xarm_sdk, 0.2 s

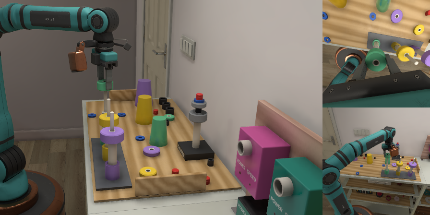R 576 -23 1076, 0 0 -100, 81 -58 0, 50. Base. Camera 1163 -1150 1436, -29 90 -33, 95 32 4
arm.set_servo_cartesian([576.3, -23.4, 1075.7, -179.8, -0.2, 54.4])
arm.set_gripper_position(387)
base.move(0.0, 0.0, 0.0)

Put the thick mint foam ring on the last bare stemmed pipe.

arm.set_servo_cartesian([576.5, -23.5, 1069.6, -179.8, -0.1, 54.4])
arm.set_gripper_position(365)
base.move(-0.1, 0.2, 0.0)
